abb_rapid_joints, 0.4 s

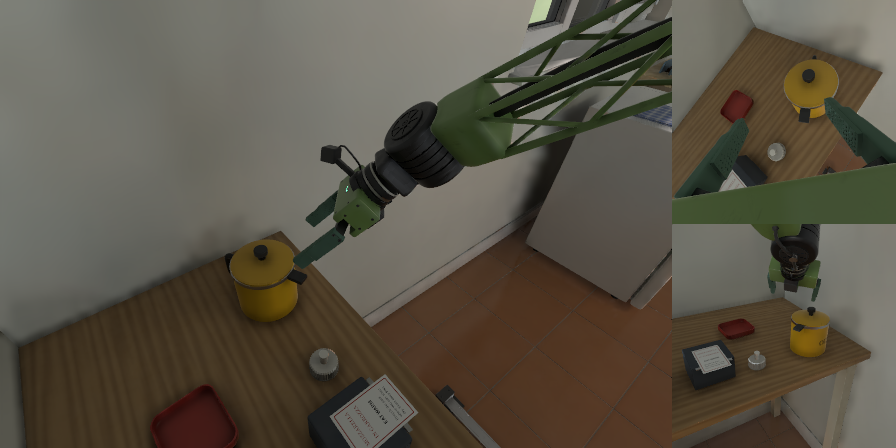R joints 12 31 99 66 27 97, 976 -89 244, 63 30 -72, 33 -94 -10, 104. Torso joints 552. Base. Camera 746 299 660, 32 -69 -65, -90 -43 1
MoveAbsJ [11.9,31.3,98.7,65.6,27.5,97.0], vmax, fine, tool0;
g_MoveTo 104.0;
Set_torso [552.0];
Set_base [0.0,0.0,0.0];

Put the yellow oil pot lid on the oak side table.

MoveAbsJ [12.7,36.0,95.6,91.3,24.4,70.4], vmax, fine, tool0;
Set_base [0.1,-0.1,0.0];
